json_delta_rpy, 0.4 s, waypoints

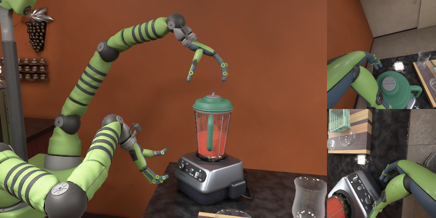R 584 25 154, 66 66 -37, 13 -58 -80, 88, tips 15 -10 144, 23 93 144, 6 94 144. L 725 143 470, 10 -24 -97, -96 -29 -3, 118, tips 16 28 141, 23 -110 144, 6 -110 143. Camera 819 -1052 619, -21 95 -22, 98 22 0

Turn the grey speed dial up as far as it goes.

{"right": {"position": {"x": -25.0, "y": -24.3, "z": 13.1}, "rotation": {"roll": 0.0, "pitch": 0.1, "yaw": 0.1}, "grip": 0.84, "thumb": {"thumb_x": 0.0, "thumb_y": -6.8, "thumb_z": -1.1}, "index": {"index_x": 0.0, "index_y": 3.9, "index_z": -0.1}, "middle": {"middle_x": 0.0, "middle_y": 3.6, "middle_z": -0.1}}, "left": {"position": {"x": -42.1, "y": 12.4, "z": 24.3}, "rotation": {"roll": 0.0, "pitch": 0.1, "yaw": -0.1}, "thumb": {"thumb_x": -0.1, "thumb_y": 0.9, "thumb_z": -0.4}, "index": {"index_x": -0.1, "index_y": 0.7, "index_z": -0.4}, "middle": {"middle_x": -0.1, "middle_y": -0.1, "middle_z": -0.2}}}
